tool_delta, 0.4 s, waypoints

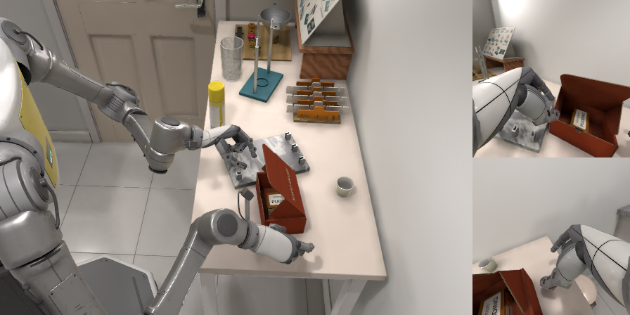R 154 916 558, 48 69 55, 77 -2 -64, 42, tips 12 11 134, 16 91 136, 7 47 80, -11 43 71. L 35 859 769, 64 71 -29, -63 28 -73, 13, tips 15 -30 134, 17 -71 135, 7 -47 80, -11 -43 71. Base. Camera 1011, 0 74 67, 100 0 0

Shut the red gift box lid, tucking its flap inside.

R519517524548486522501t500499500i500500500m499499500r500500499 L538525479511495534499t500500500i500500500m500500500r500500499 B500500500
